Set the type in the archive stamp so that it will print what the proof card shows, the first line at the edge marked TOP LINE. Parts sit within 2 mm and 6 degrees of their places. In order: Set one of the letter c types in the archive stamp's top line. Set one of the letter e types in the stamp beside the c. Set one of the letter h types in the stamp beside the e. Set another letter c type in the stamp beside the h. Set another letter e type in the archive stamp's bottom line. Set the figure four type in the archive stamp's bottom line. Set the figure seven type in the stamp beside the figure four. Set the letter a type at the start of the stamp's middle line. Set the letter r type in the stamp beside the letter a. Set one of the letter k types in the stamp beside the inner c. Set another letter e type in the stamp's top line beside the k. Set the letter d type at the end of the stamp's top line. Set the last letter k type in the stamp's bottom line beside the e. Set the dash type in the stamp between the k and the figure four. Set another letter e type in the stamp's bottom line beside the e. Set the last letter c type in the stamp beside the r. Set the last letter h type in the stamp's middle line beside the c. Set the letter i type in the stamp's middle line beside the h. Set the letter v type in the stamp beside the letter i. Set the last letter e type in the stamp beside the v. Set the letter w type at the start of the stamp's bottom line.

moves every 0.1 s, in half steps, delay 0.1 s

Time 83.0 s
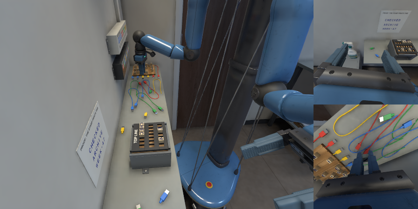C537 R476615494500600501469501405017e550574472 L542566286409542496503516599094e594574362

R504490393498526502500
R506492393498526500500
R506492393498526500500
R504490391498526500500
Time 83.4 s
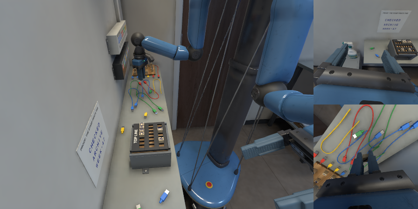C537 R477613470500600501451501413017e554574472 L542566286409542496503516599094e594574362

R506490391498524500500
R506492391498524500500
R510494392498526500500
R518494393498526500500
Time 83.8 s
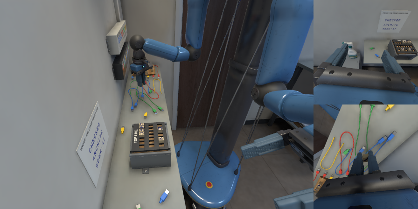C537 R478611446500600501436501423017e551574473 L542566286409542496503516599094e594574362

R526496395498524502500
R534500397498524502500
R545500403498526500500
R554498407496526499500
